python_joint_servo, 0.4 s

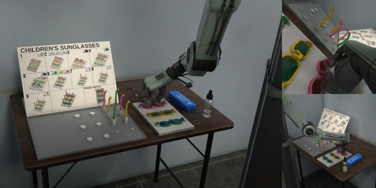R joints 71 24 49 48 -83 -127, 390 -421 28, 29 -11 -95, 75 64 15, 7, tips 23 39 125, 24 76 130, 8 53 89, -13 48 79. Torso joints 725. Base. Camera 8 897 722, 27 -86 -43, -94 -33 6
arm.servo_j([1.247, 0.425, 0.854, 0.842, -1.445, -2.215])
arm.gripper.move(0.007)
arm.move_thumb(0.023, 0.039, 0.125)
arm.move_index(0.024, 0.076, 0.130)
arm.move_middle(0.008, 0.053, 0.089)
arm.move_ring(-0.013, 0.048, 0.079)
torso.move(0.725)
base.move(0.000, 0.000, 0.000)

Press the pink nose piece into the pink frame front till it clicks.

arm.servo_j([1.251, 0.386, 1.017, 0.834, -1.534, -2.121])
arm.gripper.move(0.013)
arm.move_thumb(0.022, 0.033, 0.132)
arm.move_index(0.024, 0.077, 0.131)
arm.move_middle(0.008, 0.052, 0.089)
